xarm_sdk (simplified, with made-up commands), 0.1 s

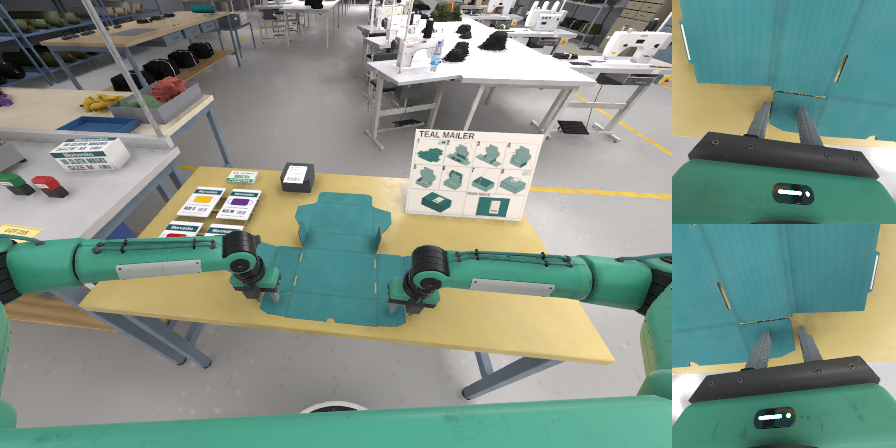R 411 -192 14, 2 8 -100, -14 -99 -8, 41. L 461 174 15, -1 -10 -100, -15 -98 10, 40. Base. Camera 134 -4 646, 69 -3 -72, -4 -100 0
right.set_servo_cartesian([410.8, -191.7, 14.4, -175.2, -0.4, -8.0])
right.set_gripper_position(314)
left.set_servo_cartesian([460.6, 173.5, 14.9, 174.5, 0.0, -8.4])
left.set_gripper_position(307)
base.move(0.0, 0.0, 0.0)

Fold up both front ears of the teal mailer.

right.set_servo_cartesian([409.6, -181.6, 14.7, -174.1, -0.2, -8.1])
right.set_gripper_position(306)
left.set_servo_cartesian([457.4, 165.5, 16.6, 173.9, 0.1, -8.4])
left.set_gripper_position(301)
